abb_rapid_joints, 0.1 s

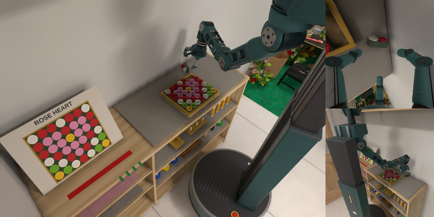R joints 45 34 69 16 -113 22, 479 -353 861, 34 -31 -89, 33 -84 43, 95, tips 0 -56 152, 48 28 153, -48 28 152. Torso joints 699. Base. Camera 129 765 1731, 29 -58 -76, -89 -45 0
MoveAbsJ [44.8,34.1,68.8,15.6,-112.8,21.9], vmax, fine, tool0;
g_MoveTo 95.0;
Set_thumb [0.0,-56.1,152.3];
Set_index [48.2,27.8,152.7];
Set_middle [-48.2,27.8,152.4];
Set_torso [699.4];
Set_base [0.0,0.0,0.0];

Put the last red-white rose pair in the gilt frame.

MoveAbsJ [41.5,30.8,74.7,2.7,-112.8,4.7], vmax, fine, tool0;
g_MoveTo 95.4;
Set_thumb [0.0,-55.7,152.3];
Set_index [48.3,27.7,152.7];
Set_middle [-47.9,27.8,152.4];
